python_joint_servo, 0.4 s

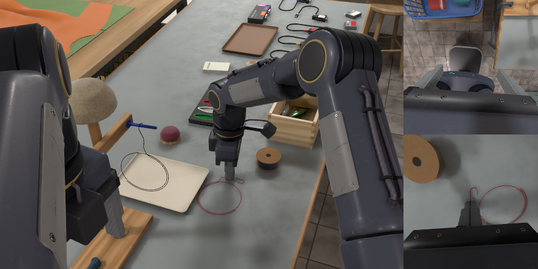R joints 45 41 7 72 -24 55 -46, 444 -561 15, 0 0 -100, -29 96 0, 1. L joints -51 29 -4 73 -12 93 48, 375 -49 348, 0 0 -100, 0 -100 0, 110. Torso joints 502. Camera 125 118 721, 39 -68 -61, -88 -47 -5
right.servo_j([0.790, 0.722, 0.124, 1.264, -0.423, 0.968, -0.796])
right.gripper.move(0.001)
left.servo_j([-0.888, 0.507, -0.073, 1.269, -0.201, 1.626, 0.835])
left.gripper.move(0.110)
torso.move(0.502)

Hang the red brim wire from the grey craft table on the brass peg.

right.servo_j([0.788, 0.692, 0.126, 1.276, -0.418, 0.986, -0.799])
right.gripper.move(0.000)
left.servo_j([-0.888, 0.506, -0.073, 1.271, -0.201, 1.625, 0.835])
